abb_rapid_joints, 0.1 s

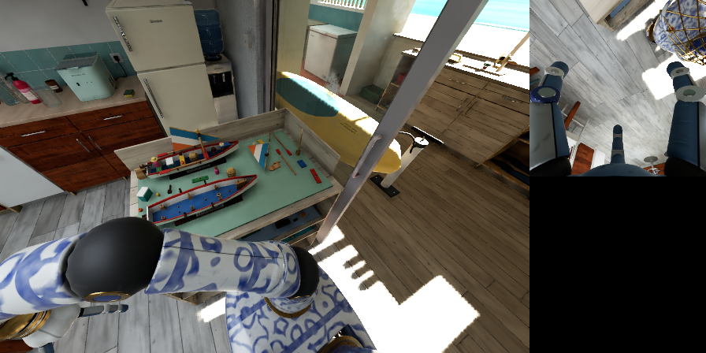R joints -67 42 4 78 -3 60 -129, 257 515 988, 0 0 -100, -94 -33 0, 142, tips 0 -82 147, 71 41 147, -71 41 147. Torso joints 582. Base. Head -30 49. Camera 7 113 1603, 57 -33 -76, -50 -87 0
MoveAbsJ [-66.7,42.0,3.6,77.7,-2.8,60.4,-128.6], vmax, fine, tool0;
g_MoveTo 142.1;
Set_thumb [0.0,-81.9,146.7];
Set_index [70.7,40.8,146.7];
Set_middle [-70.8,40.9,146.7];
Set_torso [582.1];
Set_base [0.0,0.0,0.0];
Set_head [-30.0,49.2];

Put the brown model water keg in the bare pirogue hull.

MoveAbsJ [-66.6,42.0,3.6,77.8,-2.7,60.3,-128.7], vmax, fine, tool0;
Set_thumb [0.0,-81.8,146.7];
Set_middle [-70.7,40.8,146.8];
Set_base [34.5,-34.4,-0.9];
